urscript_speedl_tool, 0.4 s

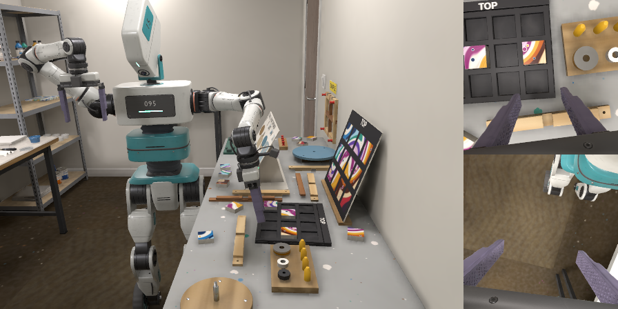R -558 264 1326, 0 100 0, 100 0 2, 128. L 74 537 1044, 19 98 -1, -6 0 -100, 70. Base. Camera 633, -1 31 95, 100 4 0

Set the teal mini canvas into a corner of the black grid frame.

speedl(in_tool([0.000, 0.000, 0.000, 0.00, 0.00, 0.00]), a=5) # right
rq_move(0) # right
speedl(in_tool([-0.236, 0.008, -0.041, 0.04, -0.19, -0.19]), a=5) # left
rq_move(115) # left
set_base([0.000, 0.000, 0.000])
